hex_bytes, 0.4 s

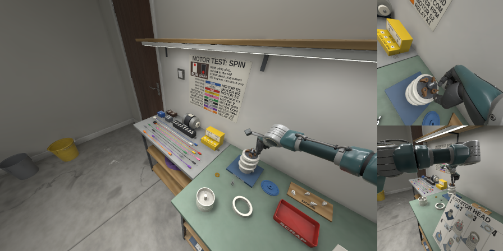R 376 513 484, 1 100 0, 39 -1 92, 11, tips 15 28 124, 15 65 125, 6 44 74, -10 40 66, -22 39 60. Base. Head 0 35. Camera 708, 0 58 82, 100 0 0

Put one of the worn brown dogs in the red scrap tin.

8057F68F6800800800E0A800800800800800800800800800800800800800800800800800800800800
